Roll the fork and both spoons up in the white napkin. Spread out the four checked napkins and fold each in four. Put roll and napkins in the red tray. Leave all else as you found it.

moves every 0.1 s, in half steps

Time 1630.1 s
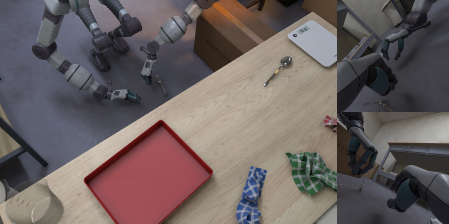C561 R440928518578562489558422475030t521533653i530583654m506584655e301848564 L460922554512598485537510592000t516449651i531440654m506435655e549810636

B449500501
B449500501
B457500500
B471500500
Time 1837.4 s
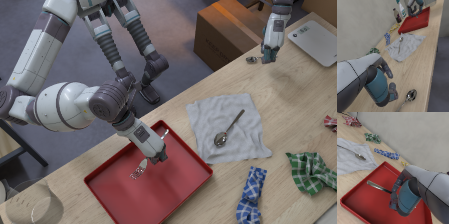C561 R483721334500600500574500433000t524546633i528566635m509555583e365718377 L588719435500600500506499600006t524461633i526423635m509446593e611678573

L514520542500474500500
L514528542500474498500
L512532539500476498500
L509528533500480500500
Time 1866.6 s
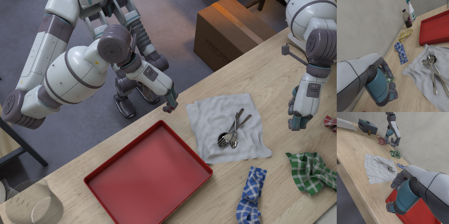C561 R489705376500600499588500452049t521523653i530593655m506593654e375718374 L595709361500600500516500599004t524460633i526424635m509446593e606678497

hold
Lt500500501i500499502
Lt501507509i499489512m499500509
Lt500526520i499470520m498485539
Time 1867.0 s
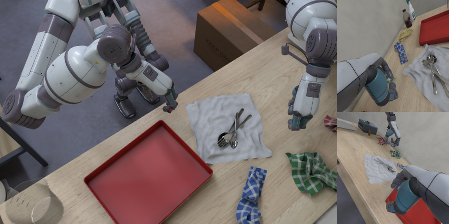C561 R489705376500600499588500452049t521523653i530593655m506593654e375718374 L595709361500600500516500599008t524461636i526420640m509446595e606678497

Lt500539519i501458515m497459555
Lt498542509i504465505m498435546
Lt498528500i504482499m499445521
Lt498514497i503490498m500467505
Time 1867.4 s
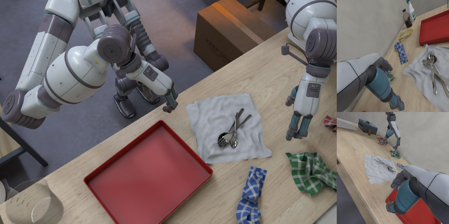C561 R489705376500600499588500452049t521523653i530593655m506593654e375718374 L595709361500600500516500599107t523508654i528376655m506386655e606678497

Lt499506498m500484500
hold
hold
Rt501500500i500499500m500499500 Lt500498501i500501501m500500499
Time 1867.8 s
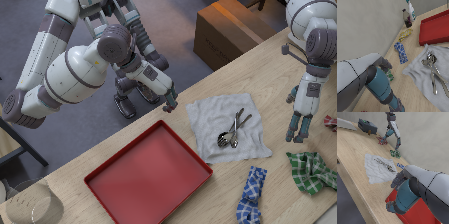C561 R489705376500600499588500452049t521523653i530593655m506593654e375718374 L595709361500600500516500599119t522514652i530371654m506371655e606678497

R508504503 L502500500500502500500t500491502i500507501m500504500
R514506505 L502500498500504500500t500487501i500511501m500507500
R521510508500502500500 L502502496500506500500t500486501i500510500m500510501
R525512510 L502502496500506500500t499489499m500511500
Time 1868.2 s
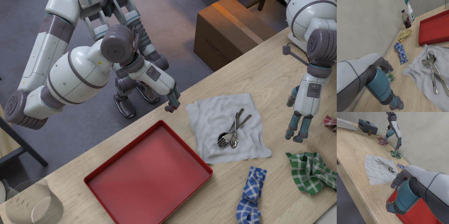C561 R491707377500600499587500451048t522523653i530592655m506592654e377719373 L595709361500600500519500598100t522501653i530383656m506378655e605679497

R529516513500502500500 L505500494500508500500t499490500i500505499m500511500
R531516513500502500500 L505500494500510500500t500490500i500507500m500510500
R533518513500502500500 L505500494500512500500t500490500i500510500m500510500
R535518513500502498500 L505502494500512500500t500489500i500510500m500511500
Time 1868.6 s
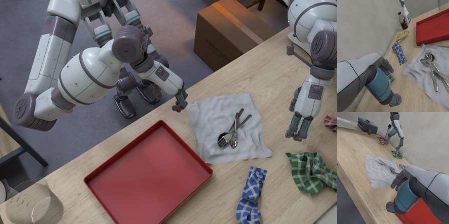C561 R498710379500600500587500450048t522523653i530592655m506592654e384722372 L596709360500600500526500597076t521488653i530391655m506391655e604679495

R535518513500504498500 L505502494500512500500t500490500i500511500m500511500
R537520514 L505502494500512500500t500491500i500511500m500511500
R535522513500502500500 L505500492500512500500t500492500i500511500m500511500
R535524513500502500500 L505500492500512500500t500493500i500510500m500505500
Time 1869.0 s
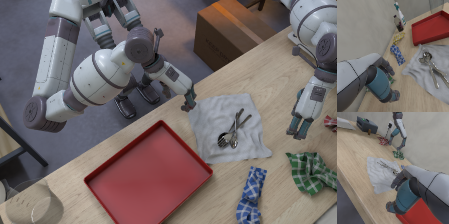C561 R506714382500600500586500448048t522523653i530592655m506592654e391725372 L597709359500600500534500594051t521476653i529405655m506406655e603680492

R533522511 L505500494500512500500t500498500i500505500m500505500
R531522511500502500500 L505500494500512500500t500498500i500503500m500504500
R529524511 L503502492500514500500t500496499i500504499m500503499
R531526511500502500500 L501506490500514500500t500501500i500501500m500501500e490498477
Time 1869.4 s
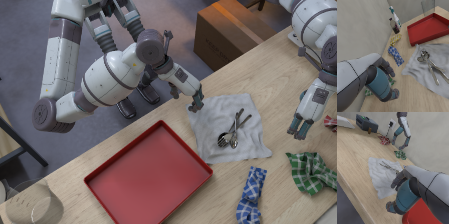C561 R512719385500600500585500447048t522523653i530592655m506592654e398728373 L598709357500600500543500590040t521472653i529412655m506411654e601681488

R529528511 L497508488500516500500t500500501e488498477
R527528511 L497508488500516500500t500501500e486502477
R523524508498502498500 L497510488500512500500e488502479
R518518506 L497508490500510500500
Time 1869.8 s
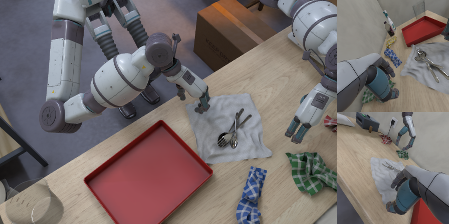C561 R518725386500600500584500446048t522523653i530592655m506592654e402731374 L597711355500600500552500585040t521472653i529412655m506411655e599681483

R510510503
R504504502500500500500
hold
hold
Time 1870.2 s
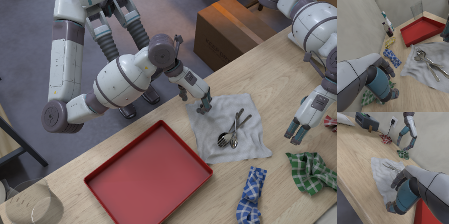C561 R519726387500600500584500446048t522523653i530592655m506592654e403732374 L597712354500600500554500584040t521472653i529412655m506411655e598681482

R500506498
R502512498
R502520498
R502522498
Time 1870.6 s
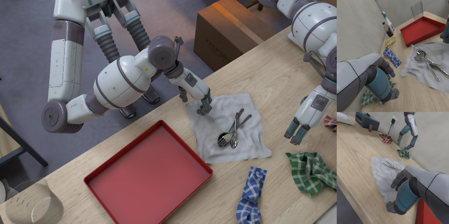C561 R520728387500600500584500446048t522523653i530592655m506592654e402733375 L597712354500600500554500584040t521472653i529412655m506411655e598681482

R502520498
R502514500
R502508500
R500504500
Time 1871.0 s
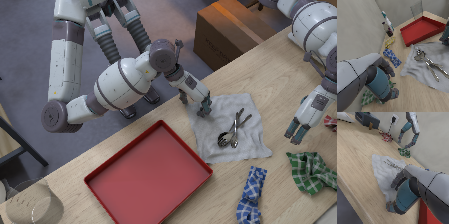C561 R520732386500600500584500446048t522523653i530592655m506592654e402735375 L597712354500600500554500584040t521472653i529412655m506411655e598681482

hold
hold
hold
R500502500
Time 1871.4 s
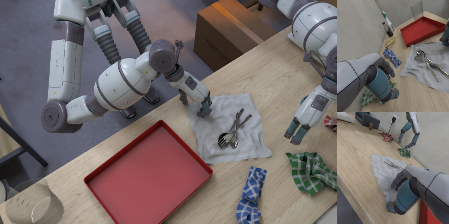C561 R520732386500600500584500446048t522523653i530592655m506592654e401735375 L597712354500600500554500584040t521472653i529412655m506411655e598681482

R500506500
R500508500
R500506500
R500506500
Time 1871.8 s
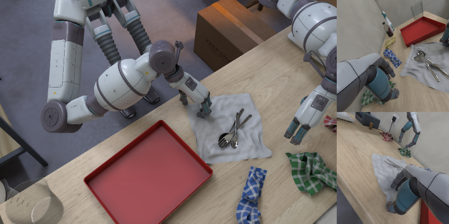C561 R520733387500600500584500446048t522523653i530592655m506592654e401735376 L597712354500600500554500584040t521472653i529412655m506411655e598681482

hold
R500506500
hold
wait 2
R502506498t500504500i500496500m500497500
